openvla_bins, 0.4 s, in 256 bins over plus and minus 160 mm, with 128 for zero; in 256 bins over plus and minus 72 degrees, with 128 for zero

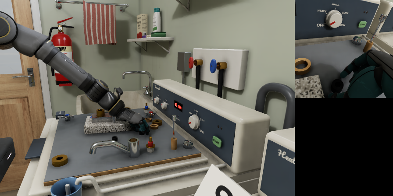R -21 122 758, 29 74 61, 81 14 -56, 21, tips 13 16 105, 13 63 105, 5 36 62. Base. Camera 335, 0 -97 -25

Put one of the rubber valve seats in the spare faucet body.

128 128 128 128 128 128 39 128 133 128 128 124 128 128 128 128 128 128 128
